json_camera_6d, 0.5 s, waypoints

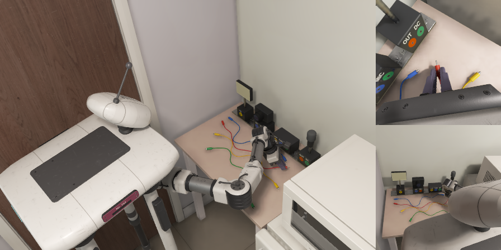R 443 191 1702, 56 67 48, -17 66 -73, 10. Base. Camera 1378, -14 -73 -67
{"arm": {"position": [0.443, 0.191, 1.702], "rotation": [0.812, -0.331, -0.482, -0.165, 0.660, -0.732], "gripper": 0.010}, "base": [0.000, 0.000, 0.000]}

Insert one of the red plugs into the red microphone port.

{"arm": {"position": [0.457, 0.187, 1.688], "rotation": [0.805, -0.541, -0.243, 0.189, 0.623, -0.759], "gripper": 0.000}, "base": [0.000, 0.000, 0.000]}
